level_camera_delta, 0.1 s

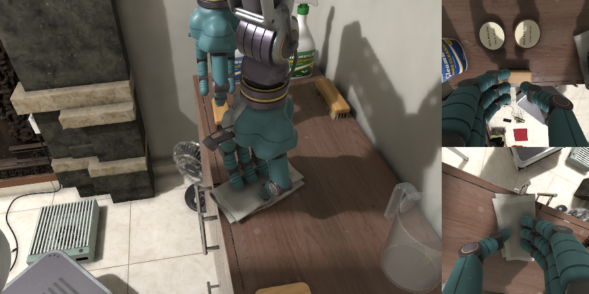R 61 596 541, 0 100 5, -51 -4 86, 24, tips 0 -27 232, 37 24 235, 0 25 235, -37 25 235. L -25 535 812, -1 100 0, 10 0 -99, 24, tips 0 27 232, 37 -25 235, 0 -25 234, -37 -24 234. Camera 631, -2 67 74, 100 4 0

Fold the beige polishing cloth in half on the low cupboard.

R494501498500517500501t500499501i500501501m500500500r500499500 L500500500500500500501t500500500i500501499m500499500r500500500
